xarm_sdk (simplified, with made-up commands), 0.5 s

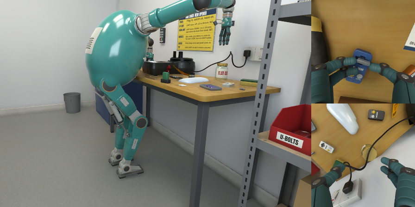R 524 -430 992, 0 0 -100, 52 85 0, 84, tips 0 -52 145, 12 50 147, -12 50 147. L 372 294 764, 0 0 -100, -7 100 0, 22, tips 0 20 129, 12 -21 130, -12 -16 129. Base. Camera -532 -1382 936, 49 83 -26, 87 -50 3
right.set_servo_cartesian([523.8, -430.3, 992.2, -180.0, -0.1, 148.7])
right.set_gripper_position(567)
right.move_thumb(0.0, -51.5, 145.2)
right.move_index(11.5, 49.5, 146.8)
right.move_middle(-11.5, 49.9, 146.8)
left.set_servo_cartesian([371.7, 294.1, 764.3, 180.0, 0.2, -175.8])
left.set_gripper_position(148)
left.move_thumb(0.0, 20.2, 129.2)
left.move_index(11.5, -21.3, 130.5)
left.move_middle(-11.5, -16.5, 128.9)
base.move(0.0, 0.0, 0.0)

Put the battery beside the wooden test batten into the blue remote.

right.set_servo_cartesian([524.1, -430.3, 991.9, -180.0, -0.1, 148.7])
right.set_gripper_position(570)
right.move_thumb(0.0, -52.0, 145.2)
right.move_index(11.5, 49.9, 146.8)
right.move_middle(-11.5, 50.2, 146.7)
left.set_servo_cartesian([371.8, 294.1, 764.3, 180.0, 0.2, -175.8])
left.set_gripper_position(222)
left.move_thumb(0.0, 24.7, 129.2)
left.move_index(11.5, -27.1, 130.3)
left.move_middle(-11.5, -21.0, 128.9)
base.move(0.1, 0.0, 0.0)
